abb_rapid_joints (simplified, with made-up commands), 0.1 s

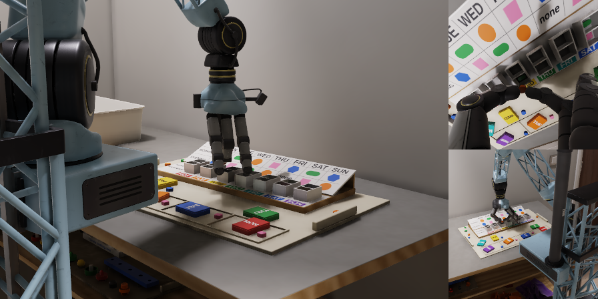R joints -41 32 -39 123 30 37 112, 580 72 870, -3 -3 -100, -65 -76 5, 9, tips 0 -18 158, 30 113 167, 0 14 160, -30 115 165. Torso joints 451. Camera -504 -773 1199, 77 60 -22, 61 -79 0
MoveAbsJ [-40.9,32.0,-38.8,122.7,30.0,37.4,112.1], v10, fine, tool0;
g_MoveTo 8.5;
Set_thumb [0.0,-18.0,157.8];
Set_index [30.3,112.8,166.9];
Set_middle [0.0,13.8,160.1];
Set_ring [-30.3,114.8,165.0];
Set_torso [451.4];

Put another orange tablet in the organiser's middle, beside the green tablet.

MoveAbsJ [-39.4,34.9,-39.5,119.1,33.0,39.1,116.9], v200, fine, tool0;
g_MoveTo 0.0;
Set_thumb [0.0,-16.0,156.9];
Set_index [30.3,116.6,163.7];
Set_middle [0.0,11.4,158.4];
Set_ring [-30.3,110.8,167.0];
